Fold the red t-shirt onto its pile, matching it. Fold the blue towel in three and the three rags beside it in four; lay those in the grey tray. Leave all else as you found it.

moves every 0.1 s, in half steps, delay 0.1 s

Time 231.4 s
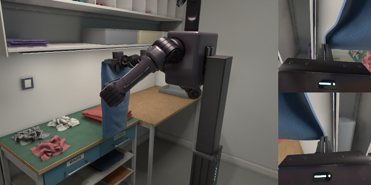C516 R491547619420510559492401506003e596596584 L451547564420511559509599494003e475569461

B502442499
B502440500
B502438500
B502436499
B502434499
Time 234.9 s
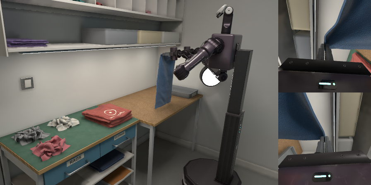C516 R594547765421510560492401507003e700596732 L553548712420511560509599494003e578569610

hold
hold
hold
hold
hold
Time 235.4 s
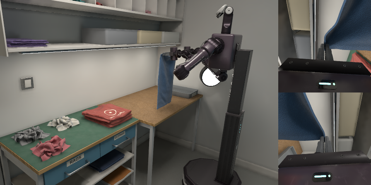C516 R594547766421510560492401507003e700596732 L554547712420511560509599494003e578569610

hold
hold
hold
hold
hold
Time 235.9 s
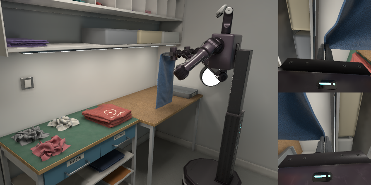C516 R594547766421510560492401507003e700596732 L554547712420511560509599494003e578569610

hold
hold
hold
hold
hold
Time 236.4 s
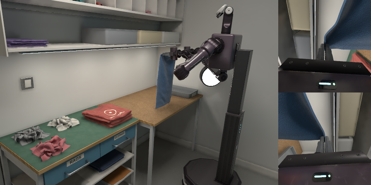C516 R594547766421510560492401507003e700596732 L554547712420511560509599494003e578569610

hold
hold
hold
hold
hold
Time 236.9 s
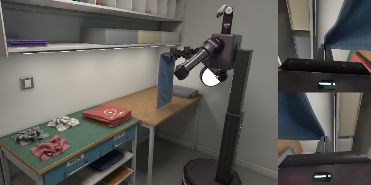C516 R594547766421510560492401507003e700596732 L554547712420511560509599494003e578569610

hold
hold
hold
hold
hold
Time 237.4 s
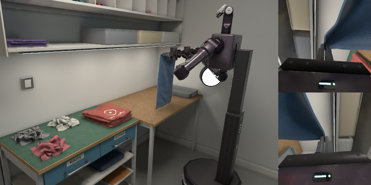C516 R594547766421510560492401507003e700596732 L554547712420511560509599494003e578569610

hold
hold
R499508503499500498500 L501508502499500498500
R495520508497500497500 L495518504497500497500e509506490
R490530513495498493500 L490530506496498495500e515512488
R485538517495498491500 L485540510495498493500e511504485
